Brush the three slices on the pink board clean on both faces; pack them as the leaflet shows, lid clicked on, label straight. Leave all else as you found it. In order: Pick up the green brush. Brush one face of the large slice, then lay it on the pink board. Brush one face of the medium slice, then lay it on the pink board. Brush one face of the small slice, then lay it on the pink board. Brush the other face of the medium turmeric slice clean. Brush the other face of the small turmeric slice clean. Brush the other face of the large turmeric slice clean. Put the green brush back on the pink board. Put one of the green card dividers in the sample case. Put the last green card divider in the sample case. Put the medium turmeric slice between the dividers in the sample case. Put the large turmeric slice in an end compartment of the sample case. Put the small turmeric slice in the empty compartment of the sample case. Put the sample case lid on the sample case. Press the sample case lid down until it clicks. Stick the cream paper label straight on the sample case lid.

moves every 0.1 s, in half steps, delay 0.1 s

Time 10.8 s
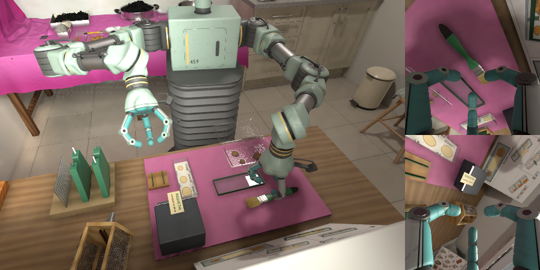C542 R465614368523570433514429431047t500468633i527516632m473516632e386582432 L551653364500600500520500402047t500532633i527484632m473484632e584596426

hold
hold
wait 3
L504496502
hold
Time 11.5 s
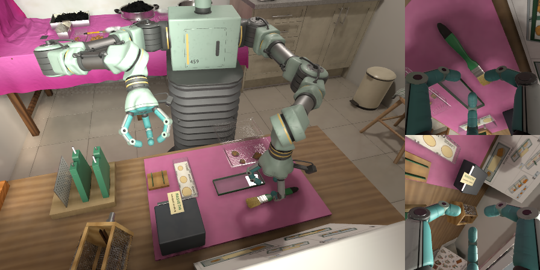C542 R465614368523570433514429431047t500468633i527516632m473516632e386583432 L551653364500600500520500402047t500532633i527484632m473484632e584596426

hold
L502498503
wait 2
L501524506
L501552506500502500500
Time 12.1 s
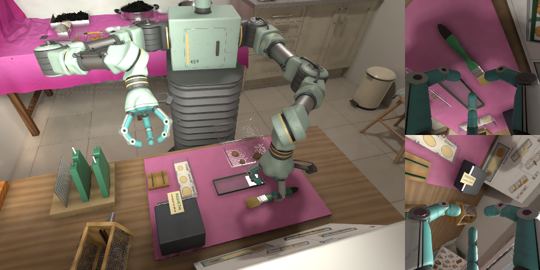C542 R465614368523570433514429431047t500468633i527516632m473516632e386582432 L551653364500600500520500402047t500532633i527484632m473484632e584597427

L503574508
L503572505
L500556504
L500540504
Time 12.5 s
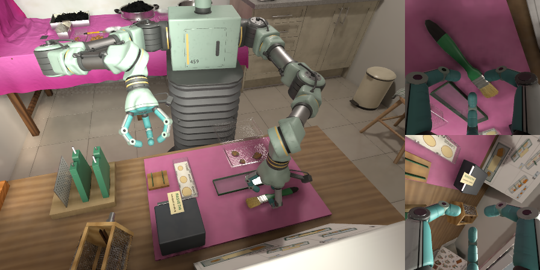C542 R465614368523570433514429431047t500468633i527516632m473516632e386583432 L551666364500600500519500402047t500532633i527484632m473484632e584604427

hold
L500508504
L502502503
hold
